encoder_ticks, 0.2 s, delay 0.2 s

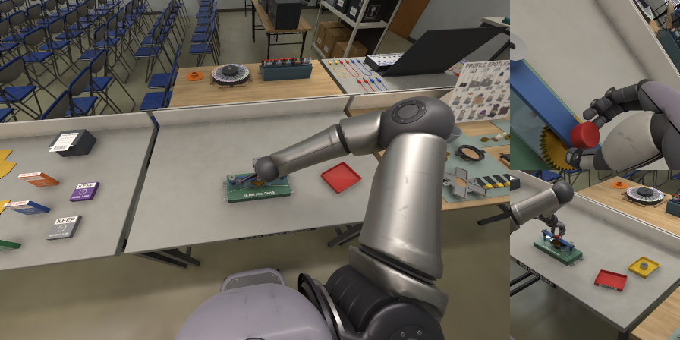R joints 120 31 38 120 48 49 -71, 481 -72 897, 0 0 -100, 100 -1 0, 31, tips 12 18 105, 20 62 105, 5 61 105, -8 34 56. Torso joints 789. Base. Head -8 55. Camera 122 -11 1451, 57 -8 -82, -14 -99 0
3417,2396,2475,3418,2596,2605,1243,31,12,18,105,20,62,105,5,61,105,-8,34,56,789,0,0,2048,1958,2674

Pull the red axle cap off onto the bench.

3417,2396,2475,3417,2596,2605,1243,17,12,24,104,20,55,105,5,53,105,-8,34,55,789,0,0,2048,1959,2672
